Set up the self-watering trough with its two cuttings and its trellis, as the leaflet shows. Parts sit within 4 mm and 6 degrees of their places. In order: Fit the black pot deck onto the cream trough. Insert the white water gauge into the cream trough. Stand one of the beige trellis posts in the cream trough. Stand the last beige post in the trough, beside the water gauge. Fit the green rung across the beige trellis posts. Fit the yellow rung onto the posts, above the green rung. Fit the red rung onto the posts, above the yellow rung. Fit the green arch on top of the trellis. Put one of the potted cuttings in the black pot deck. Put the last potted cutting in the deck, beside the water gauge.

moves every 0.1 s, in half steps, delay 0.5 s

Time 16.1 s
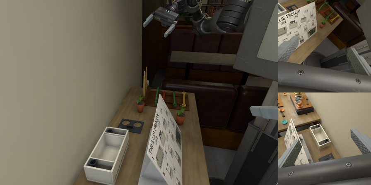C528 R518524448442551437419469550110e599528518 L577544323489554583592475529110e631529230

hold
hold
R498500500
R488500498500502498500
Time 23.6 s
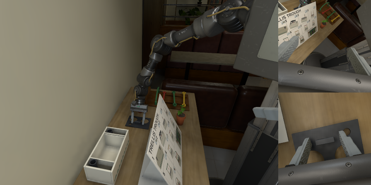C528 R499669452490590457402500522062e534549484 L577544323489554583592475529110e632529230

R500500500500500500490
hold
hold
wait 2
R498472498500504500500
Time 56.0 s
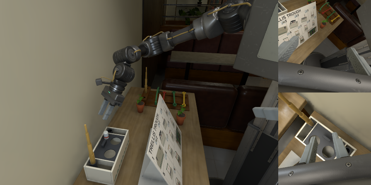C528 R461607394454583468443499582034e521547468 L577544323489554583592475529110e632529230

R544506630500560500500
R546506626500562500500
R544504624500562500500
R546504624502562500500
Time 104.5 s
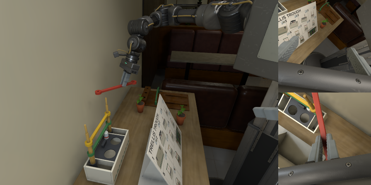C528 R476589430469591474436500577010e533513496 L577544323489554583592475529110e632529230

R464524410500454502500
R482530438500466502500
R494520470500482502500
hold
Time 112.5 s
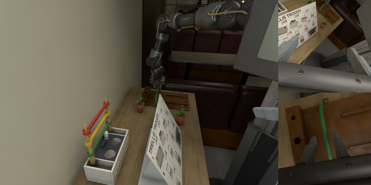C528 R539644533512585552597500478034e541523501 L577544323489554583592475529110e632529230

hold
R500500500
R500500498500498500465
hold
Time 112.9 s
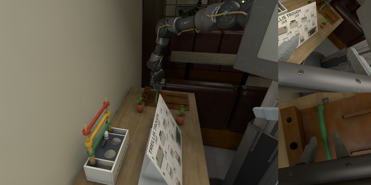C528 R539651538512585552597500478034e542530500 L577544323489554583592475529110e632529230

hold
hold
hold
hold
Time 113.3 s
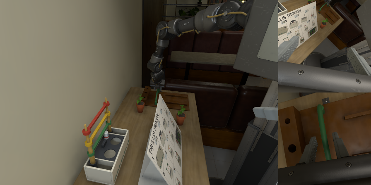C528 R540652538512585552598500478034e542531500 L577544323489554583592475529110e632529230

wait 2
R500476500
R500452496
R492440480500496500500
R484444456500492500500
R470448424500484500500
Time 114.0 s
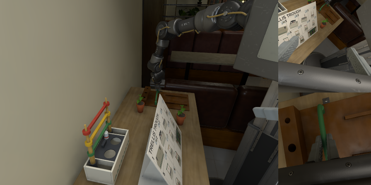C528 R540652538511585552598500479010e542531500 L577544323489554583592475529110e632529230

R456448400500478500500
R446450390500470500500
R438450386500462500500
R434452388502454500500
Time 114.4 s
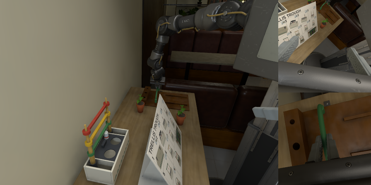C528 R539644536510585552598500480010e542521502 L577544323489554583592475529110e632529230

R432450390502448500500
R430450392500444500500
R428450396500440500500
R430452402500438500500
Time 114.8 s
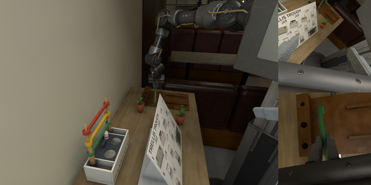C528 R530633517501585553600500497010e540516502 L577544323489554583592475529110e632529230

R434454410500438500500
R438456416500438500500
R440456420500440500500
R442456422500440500500
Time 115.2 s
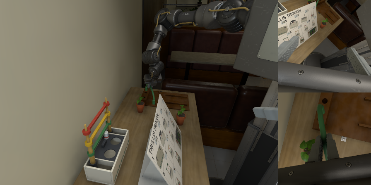C528 R517624496483585550595500531010e538517500 L577544323489554583592475529110e632529230

R444454424500438500500
R446456426500438500500
R448456428500438502500
R450456428498438500500
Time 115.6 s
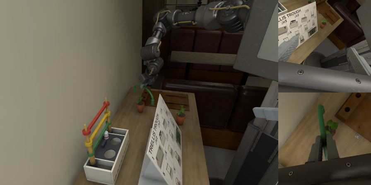C528 R504614478464585539574500568010e537516499 L577544323489554583592475529110e632529230

R450454426498436500500
R450452426498436500500
R452454426500438500500
R452452424500438500500
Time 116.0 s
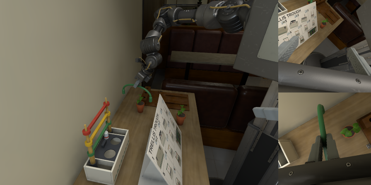C528 R493606464452585522541499591010e538511501 L577544323489554583592475529110e632529230

R452450424500438500500
R452448420498438500500
R452448416498440500500
R452446410500440500500
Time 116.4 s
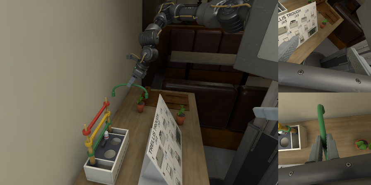C528 R483597450447585500499500600010e540507502 L577544323489554583592475529110e632529230

R452444406500440500500e450536456
R452442398500440500500
R452442390500440502500
R456448382500440500500
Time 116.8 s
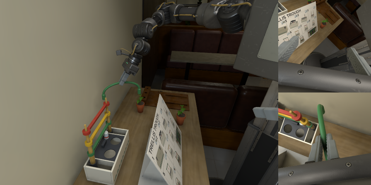C528 R475589436451585481463500593010e538508501 L577544323489554583592475529110e632529230

R460458382500444500500
R468476388500450500500e430500392
R478498406500458502500e446482412
R488518438500466502500e466484440
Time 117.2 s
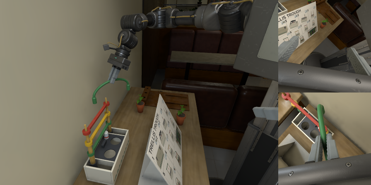C528 R465578418463585462429500571010e529515492 L577544323489554583592475529110e632529230

R496530466500474502500
R500526488500486500500
R500512498500494500500
R500502502
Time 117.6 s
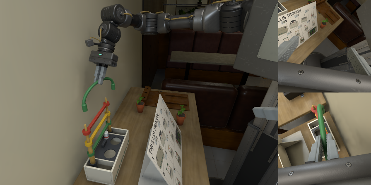C528 R457570396480585451408501539010e514520471 L577544323489554583592475529110e632529230

hold
hold
hold
R500502500500500498500
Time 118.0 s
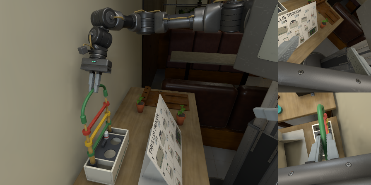C528 R455574386489585448402500521010e509518462 L577544323489554583592475529110e632529230

R500504500500500496500
R500508500
R502512498
R502516498
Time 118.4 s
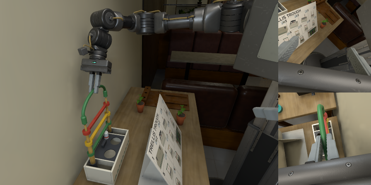C528 R455574387489585448402500520010e509518462 L577544323489554583592475529110e632529230

R502514500
R500510502
hold
hold
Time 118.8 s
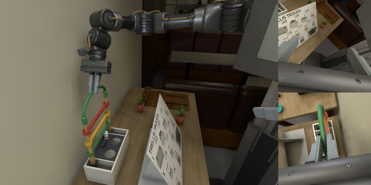C528 R455575387491585448402501520010e508519461 L577544323489554583592475529110e632529230

hold
R500506498
R500514498
R502518500
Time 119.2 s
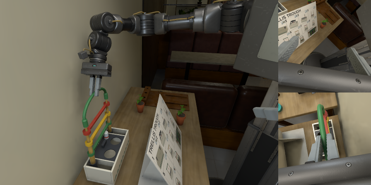C528 R455578387491585448402501520010e509520461 L577544323489554583592475529110e632529230

R502516500500500500523
hold
R500504500
hold
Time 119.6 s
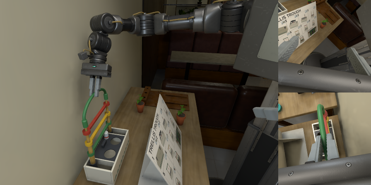C528 R455579386491585448402501520010e509520461 L577544323489554583592475529110e632529230

hold
hold
hold
hold
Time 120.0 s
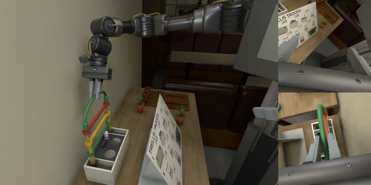C528 R456581386491585448402501520023e509521461 L577544323489554583592475529110e632529230

R502480512
R506462524
R514460542500502500500
R524476558500506500500
R536496580502508500500
R546514600502510498500
R550530610504512498500
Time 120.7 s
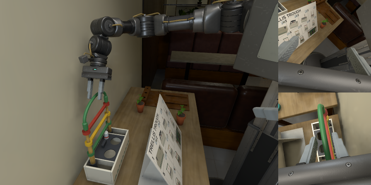C528 R456581387491585448402502520033e509521462 L577544323489554583592475529110e632529230

R552544614504514498540
R552554610504514498540
R550562606504516498540
R548570600506516498540
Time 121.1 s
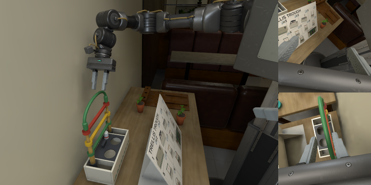C528 R460575397489585449403501523033e514518472 L577544323489554583592475529110e632529230

R544576598506516498533
R544580596506516498500
R544582598506516498500
R544582594506516498500
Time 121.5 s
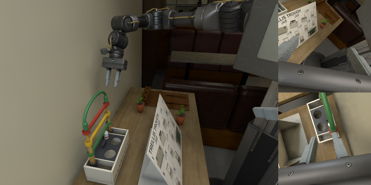C528 R469583419485587452405501532036e527515491 L577544323489554583592475529110e632529230

R544582592504514500500
R544584594504512500500
R544584594504508498500
R544584594504508498500
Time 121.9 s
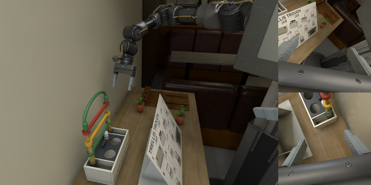C528 R478598439481589458409501542083e538510500 L577544323489554583592475529110e632529230

R546582594504506498500
R546580592504504500500
R546578592504504500500
R546576590
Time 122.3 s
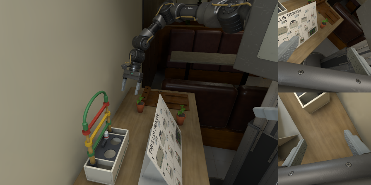C528 R488616459478590463414500552083e543507504 L577544323489554583592475529110e632529230

R542572584
R532558562502500500500
R520544540
R510524518
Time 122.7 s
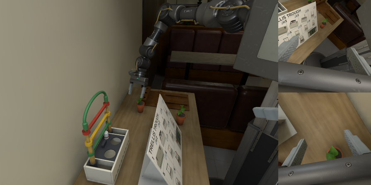C528 R496630475478591465416500554083e542511504 L577544323489554583592475529110e632529230

hold
hold
hold
hold
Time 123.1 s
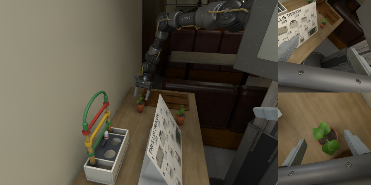C528 R504644491478592467417500555083e541521502 L577544323489554583592475529110e632529230

hold
hold
hold
R498500498
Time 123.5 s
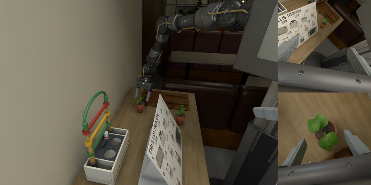C528 R505648494478592467417500555083e541524501 L577544323489554583592475529110e632529230

hold
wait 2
R496514496
R494528492
R492536488
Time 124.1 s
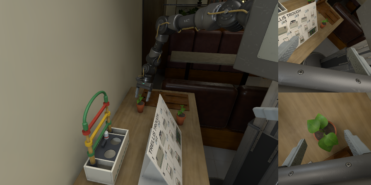C528 R505648494478592468417500555083e541524501 L577544323489554583592475529110e632529230

R492534488e490536482
R492532488
R492528488
R498518494
R500506498
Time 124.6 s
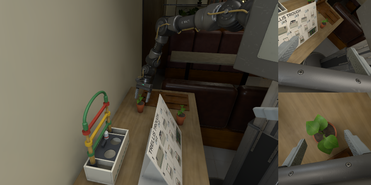C528 R504651493478592467417500555083e541529500 L577544323489554583592475529110e632529230

hold
R502500500500500500473
hold
hold
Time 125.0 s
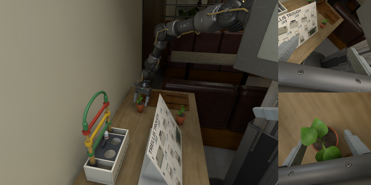C528 R503657490478592467417500555083e539535497 L577544323489554583592475529110e632529230

hold
hold
hold
hold
hold
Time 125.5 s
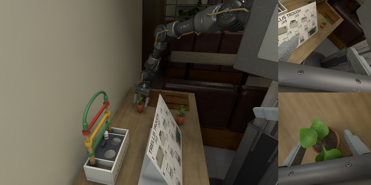C528 R503657490478592467417500555081e539535497 L577544323489554583592475529110e632529230

R500480496500502498500
R498462488
R488446462500508500500
R484442434500512500500
R478438406500518500500
R476440394500522500500
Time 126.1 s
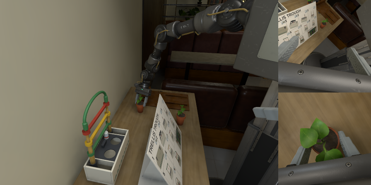C528 R503657490478592468417499555059e539535497 L577544323489554583592475529110e632529230

R474444384500526500500
R474448384500530500500
R472452380498536500500
R472456380498542500500
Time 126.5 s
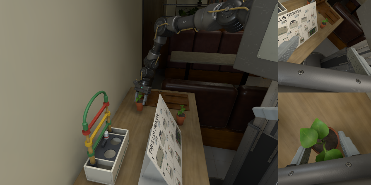C528 R501649484477592469420500560059e539525499 L577544323489554583592475529110e632529230

R472462380498548500500
R470466378500552500500
R468470380500554500500
R466474378500556500500e430556408
